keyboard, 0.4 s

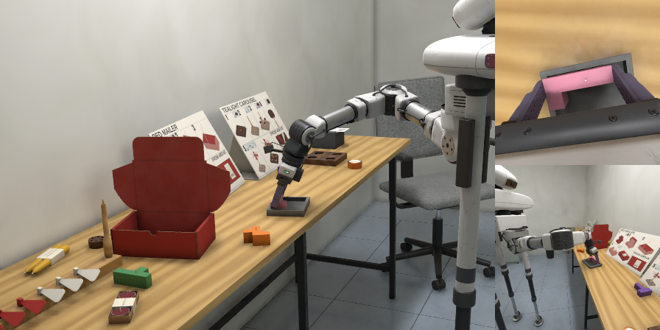R 64 599 1927, -37 93 7, 21 2 98, 94. Base. Camera 639, -1 25 97, 100 5 0

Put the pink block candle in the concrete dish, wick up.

> a2 f3 s1 x6
